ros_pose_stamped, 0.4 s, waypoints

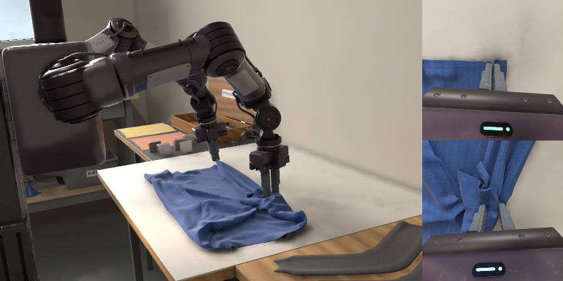R 568 -29 861, 1 0 -100, 93 38 1, 24. L 567 401 862, 15 1 -99, 99 -7 15, 3. Base. Camera 9 -1168 1307, 32 92 -22, 94 -34 -8
right_pose: {position: {x: 0.5678, y: -0.0294, z: 0.8613}, orientation: {x: 0.558, y: 0.830, z: 0.003, w: 0.001}}
right_gripper: {position: 0.0239}
left_pose: {position: {x: 0.5674, y: 0.4008, z: 0.8620}, orientation: {x: 0.729, y: 0.680, z: 0.058, w: 0.049}}
left_gripper: {position: 0.0029}
base: {forward: 0.0000, left: 0.0000, turn_left: 0.000}

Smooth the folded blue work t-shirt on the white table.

right_pose: {position: {x: 0.5702, y: -0.0346, z: 0.8593}, orientation: {x: 0.553, y: 0.833, z: 0.001, w: 0.000}}
left_pose: {position: {x: 0.5670, y: 0.4009, z: 0.8619}, orientation: {x: 0.732, y: 0.677, z: 0.054, w: 0.044}}
left_gripper: {position: 0.0059}
base: {forward: 0.0003, left: 0.0000, turn_left: -0.001}
